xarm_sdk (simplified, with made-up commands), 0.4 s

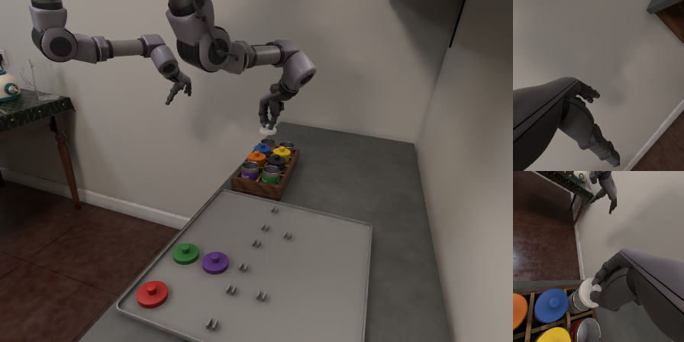R 513 -100 132, -1 0 -100, 17 99 0, 8, tips 15 37 124, 22 61 125, 5 59 125, -12 43 55, -28 40 51. L 455 349 131, 1 46 -89, -96 -25 -14, 96, tips 15 12 123, 26 -105 124, 5 -106 125, -16 -106 122, -40 -102 103. Base. Camera -246 -786 503, 64 61 -47, 71 -70 5
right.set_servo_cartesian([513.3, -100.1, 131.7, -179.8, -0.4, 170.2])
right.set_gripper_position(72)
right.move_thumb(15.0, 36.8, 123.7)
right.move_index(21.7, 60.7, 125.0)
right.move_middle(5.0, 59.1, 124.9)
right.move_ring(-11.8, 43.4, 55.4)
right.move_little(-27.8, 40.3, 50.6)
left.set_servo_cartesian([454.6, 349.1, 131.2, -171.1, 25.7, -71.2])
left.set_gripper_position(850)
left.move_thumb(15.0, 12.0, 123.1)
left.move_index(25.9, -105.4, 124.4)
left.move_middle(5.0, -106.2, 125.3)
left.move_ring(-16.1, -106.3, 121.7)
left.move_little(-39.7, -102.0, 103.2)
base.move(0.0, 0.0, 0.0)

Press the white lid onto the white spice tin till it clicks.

right.set_servo_cartesian([513.0, -100.5, 121.7, -179.9, -0.1, 169.9])
right.set_gripper_position(0)
right.move_thumb(17.9, 62.2, 112.4)
right.move_index(20.7, 47.7, 120.4)
right.move_middle(5.0, 45.7, 118.5)
right.move_ring(-11.6, 43.5, 55.4)
right.move_little(-27.4, 39.6, 51.2)
left.set_servo_cartesian([454.4, 349.2, 130.9, -171.1, 25.7, -71.2])
base.move(-0.1, 0.0, 0.0)
